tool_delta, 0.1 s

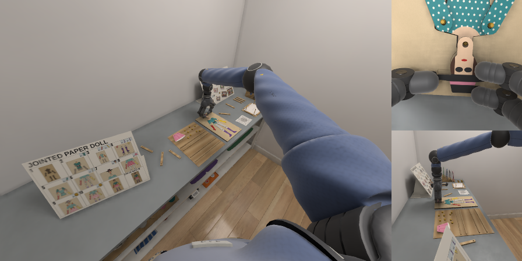R 89 705 925, 1 100 0, -73 0 -68, 36, tips 0 -31 159, 15 28 160, -15 27 160. Base. Camera 722, 0 69 72, 100 0 0

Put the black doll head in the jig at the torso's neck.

R500500502500500501485t500503499i500497499m500499499 B500500500
